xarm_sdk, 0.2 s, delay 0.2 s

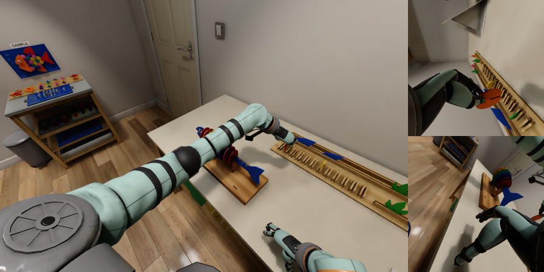R 320 -56 823, 0 0 -100, 64 77 0, 81, tips 13 -11 103, 18 88 105, 3 89 106. L 666 0 935, 63 -22 -74, 28 96 -5, 0, tips 13 -33 105, 18 -46 105, 4 -45 105. Base. Head 30 37. Camera 125 44 1394, 62 40 -67, 50 -87 -5
right.set_servo_cartesian([320.0, -56.3, 823.2, -179.9, 0.1, 140.3])
right.set_gripper_position(850)
right.move_thumb(12.7, -10.7, 103.2)
right.move_index(17.9, 88.1, 104.6)
right.move_middle(3.0, 89.2, 105.7)
left.set_servo_cartesian([666.3, 0.3, 935.4, -176.4, 41.8, 166.3])
left.set_gripper_position(5)
left.move_thumb(13.1, -32.6, 104.7)
left.move_index(17.9, -46.4, 105.1)
left.move_middle(3.5, -44.9, 105.3)
base.move(0.0, 0.0, 0.0)
head.move(30.0, 37.1)

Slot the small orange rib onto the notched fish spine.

right.set_servo_cartesian([319.7, -55.7, 823.5, -180.0, 0.1, 140.3])
right.move_thumb(12.6, -10.6, 102.7)
right.move_index(17.9, 89.1, 104.5)
right.move_middle(3.1, 88.5, 105.6)
left.set_servo_cartesian([665.5, 0.3, 935.9, -176.6, 41.8, 166.2])
left.set_gripper_position(3)
left.move_thumb(12.7, -38.3, 102.6)
left.move_index(17.7, -43.8, 104.2)
left.move_middle(3.6, -42.6, 104.1)
base.move(-35.5, 6.6, 9.5)
